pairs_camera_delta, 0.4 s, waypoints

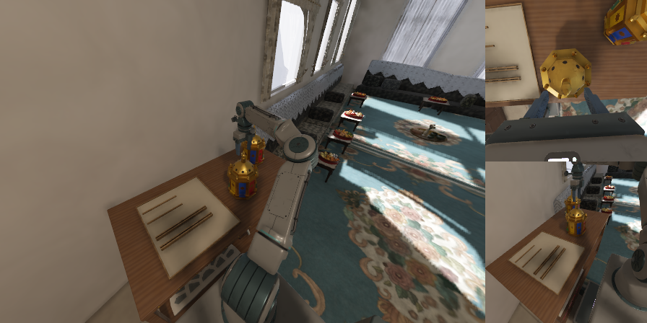R 5 -62 871, -3 78 62, 73 -40 55, 70. Base. Camera 796, 1 -79 -61

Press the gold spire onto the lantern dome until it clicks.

position x=+3 y=+6 z=-68 rotation rx=+0.0 ry=+0.0 rz=-0.1 | base forward=+0 left=+0 turn_left=+0.0
